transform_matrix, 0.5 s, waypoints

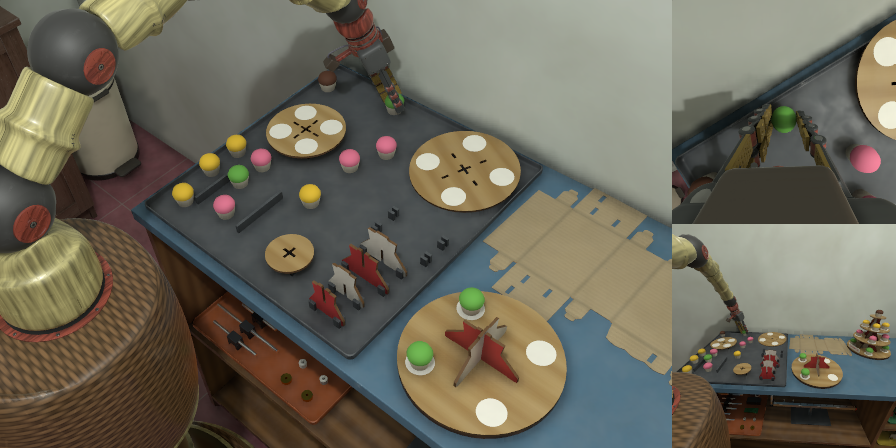R 855 19 842, 30 -17 -94, -47 -88 0, 39. Base. Camera -144 -846 1899, 45 50 -74, 68 -73 -7
matrix: 0.828 -0.473 0.301 0.855 -0.443 -0.881 -0.167 0.019 0.344 0.005 -0.939 0.842; gripper: 0.039
base: 0.000 0.000 0.000

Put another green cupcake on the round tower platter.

matrix: 0.824 -0.481 0.299 0.849 -0.450 -0.877 -0.170 0.010 0.343 0.005 -0.939 0.866
base: -0.001 -0.001 0.000
